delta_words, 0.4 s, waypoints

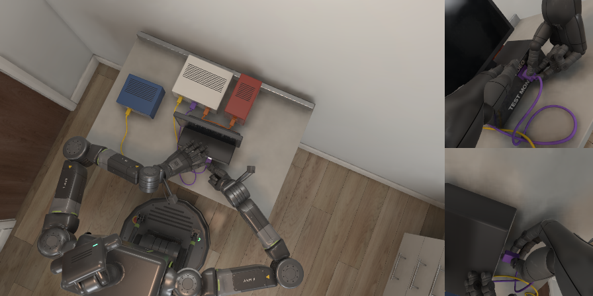R -53 1320 127, -71 31 63, 25 95 -18, 3, tips 15 39 123, 24 59 126, 6 56 125, -10 43 56, -22 42 51. L -138 1314 129, 10 99 9, -79 14 -60, 24, tips 55 -104 74, 26 -137 103, 6 -149 106, -18 -139 103, -40 -123 85. Base. Camera 1363, 0 99 15, 100 0 0

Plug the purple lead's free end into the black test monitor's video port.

R right 1 down 1 away 3 tipaway 0 close 3t510549462i494468483m498473482r500500500l501499500 L left 2 up 29 near 3 tipnear 3 tipleft 4 close 13t500500500i500498498m504527519r500496496l500500501 B500500500
